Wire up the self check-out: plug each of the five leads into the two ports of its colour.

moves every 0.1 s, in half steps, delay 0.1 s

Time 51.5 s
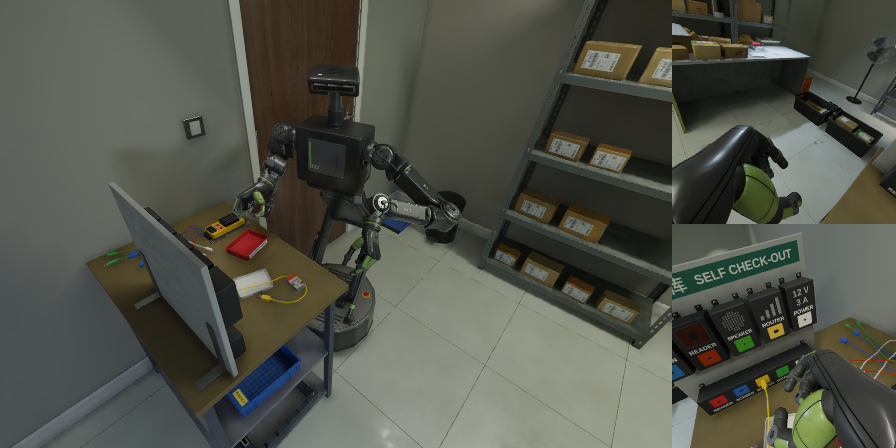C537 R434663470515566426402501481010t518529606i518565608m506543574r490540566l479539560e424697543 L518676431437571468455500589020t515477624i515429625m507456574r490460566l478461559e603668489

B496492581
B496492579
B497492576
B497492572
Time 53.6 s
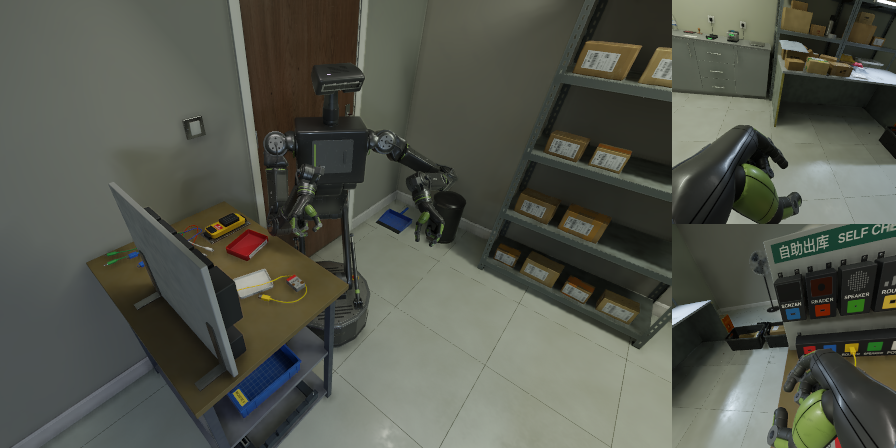C537 R483665455547566442421501438010t518529606i518565608m506543574r490540566l479539560e448700515 L580676464463571440415500552020t515477624i515429625m507456574r490460566l478461559e622668562

R415518529505538504500e528520551
R412518529505538504500e517518545
R410518528505538504500e508514538
R410518528506540502500e505512532
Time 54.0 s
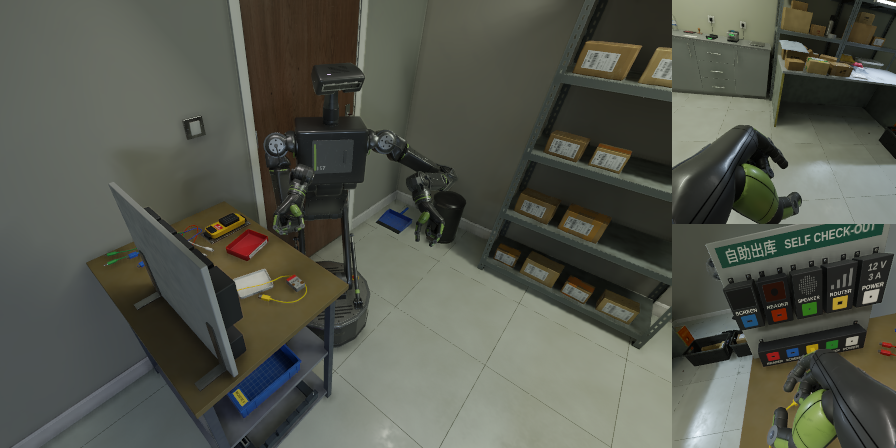C537 R465668460530569434408501460010t518529606i518565608m506543574r490540566l479539560e454705526 L580676464463571440415500552020t515477624i515429625m507456574r490460566l478461559e622668562

R413518527506540502500e500510526
R413520525506540502500e496508520
R413520525506540502500e492508516
R413518525504538501500e490506512
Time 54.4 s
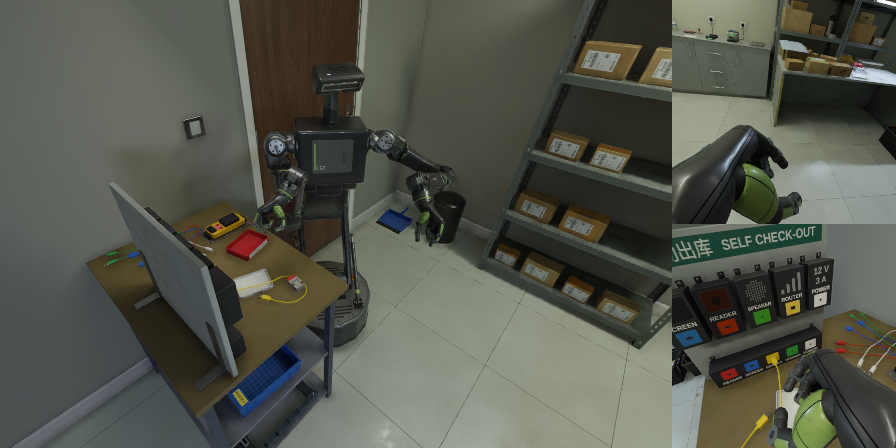C537 R446673465509573432401501487010t518529606i518565608m506543574r490540566l479539560e454707532 L580676464463571440415500552020t515477624i515429625m507456574r490460566l478461559e622668562

R410518528504538501500e488506511
R409518529506538499500e485504509
R410518528506538499500
R406520524506536499500
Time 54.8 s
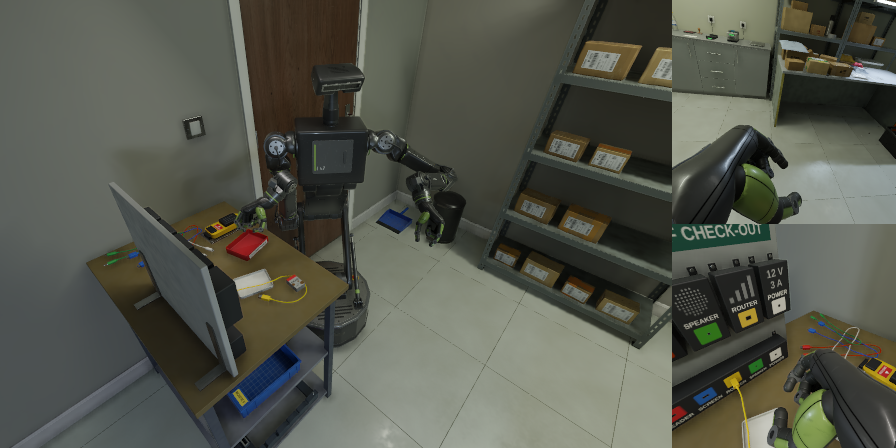C537 R429677470493575434401501512010t518529606i518565608m506543574r490540566l479539560e452708534 L580676464463571440415500552020t515477624i515429625m507456574r490460566l478461559e622668562

R400520524506534499500
R397520522504532498500e460502498
R397520519504528498500e457500499
R396520516503524500500e459500500
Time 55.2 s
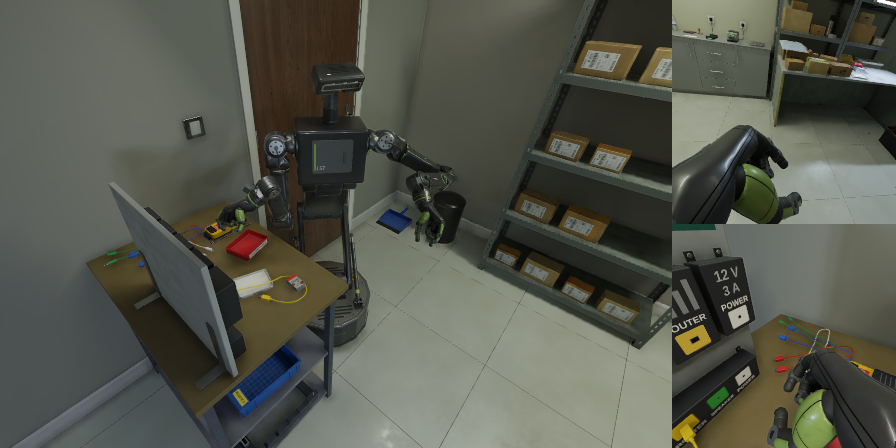C537 R408681475477578441407501537010t518529606i518565608m506543574r490540566l479539560e446709535 L580676464463571440415500552020t515477624i515429625m507456574r490460566l478461559e622668562

R396520516503522500500e459500500
R395520515503518500500e457498499
R395518512503514500500e457496499
R393518511501512498500e456494500
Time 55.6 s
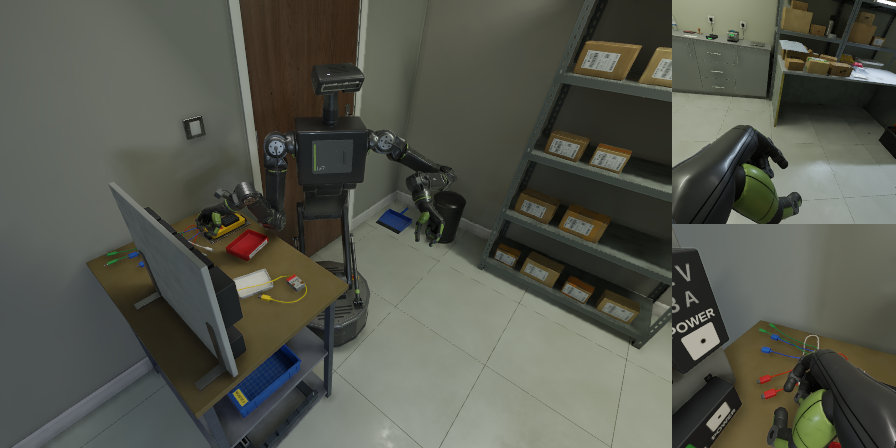C537 R386686478468579448415500553010t518529606i518565608m506543574r490540566l479539560e437708534 L580676464463571440415500552020t515477624i515429625m507456574r490460566l478461559e622668562

R394518509500510500500e453492501
R394518509500508500500e453492501
R396520508500508500500e453490498
R396518508500506500500e453486498
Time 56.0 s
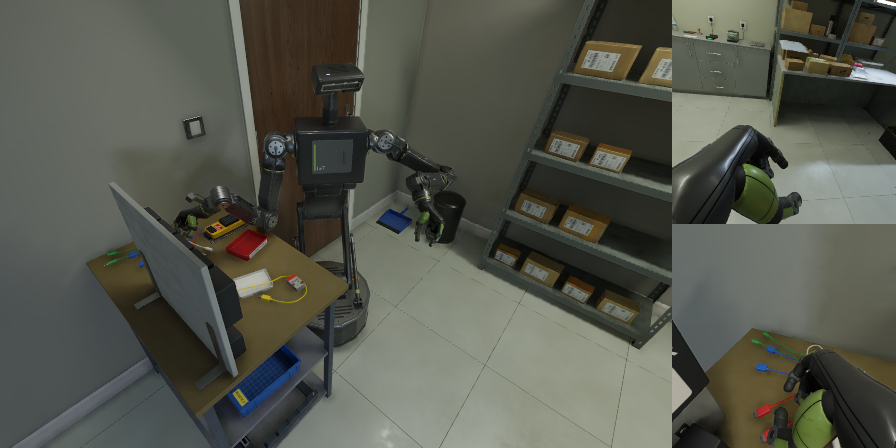C537 R363690480465580452420500559010t518529606i518565608m506543574r490540566l479539560e427707534 L580676464463571440415500552020t515477624i515429625m507456574r490460566l478461559e622668562

R396518508502506501500e451484496
R394518507502506501500e449480492
R395518505500506500500e448478491
R395518505500506500500e446474490
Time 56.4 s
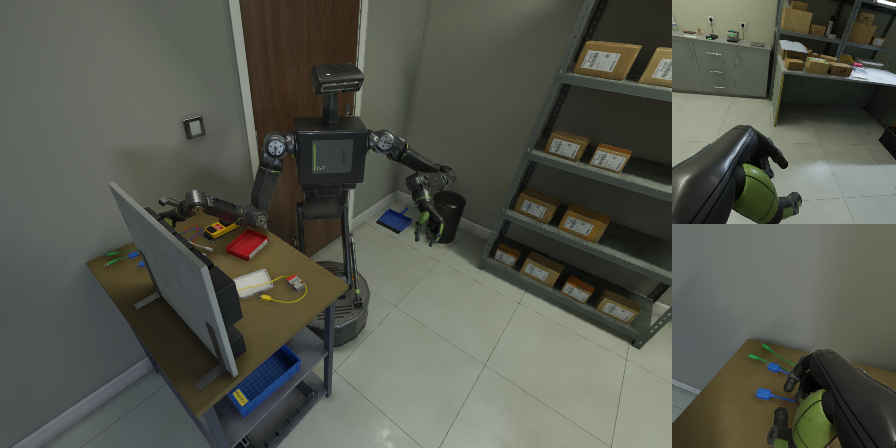C537 R338695482462581454423500564010t518529606i518565608m506543574r490540566l479539560e416703533 L579676464463571440415500552020t515477624i515429625m507456574r490460566l478461559e622668562

R397518506502506501500e446470490
R394518507502506501500e445464489
R395520505500506500500e443460487
R401530504500506500500e446460490
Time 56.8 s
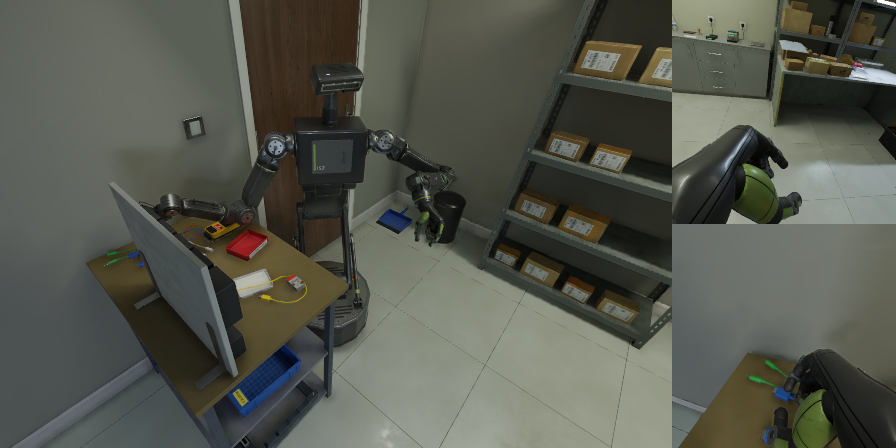C537 R315700483460581457426500568010t518529606i518565608m506543574r490540566l479539560e405697531 L579676464463571440415500552020t515477624i515429625m507456574r490460566l478461559e622668562

R410542506502506501500
R435560504502504501500
R463570501
R484560500
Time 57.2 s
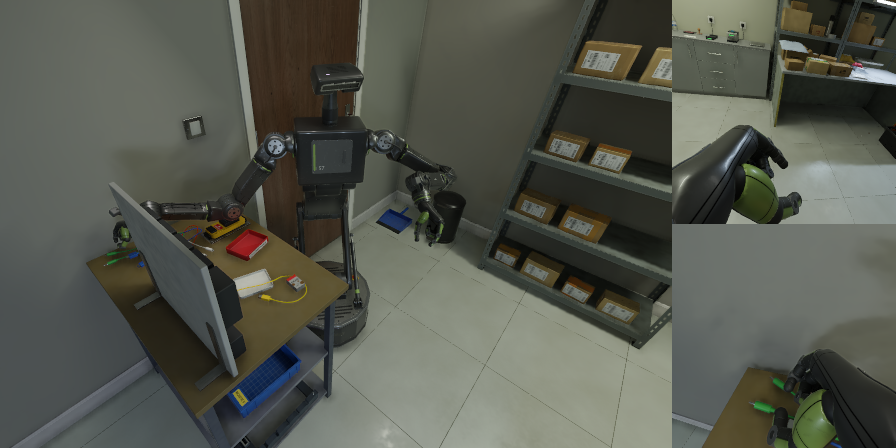C537 R296709484459581459429500571010t518529606i518565608m506543574r490540566l479539560e395689529 L579676464463571440415500552020t515477624i515429625m507456574r490460566l478461559e622668562

R497536500
R503516500
hold
hold
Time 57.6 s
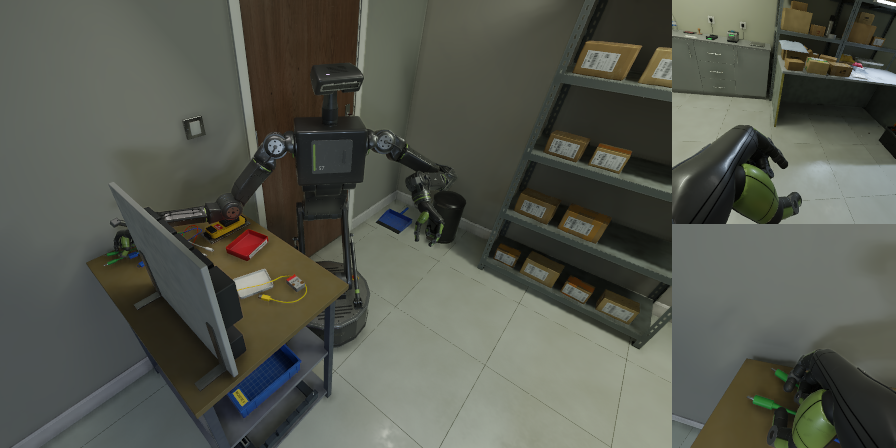C537 R293719484459581459429500571010t518529606i518565608m506543574r490540566l479539560e394689529 L579676464463571440415500552020t515477624i515429625m507456574r490460566l478461559e622668562

hold
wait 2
R506496499
hold
R504496501
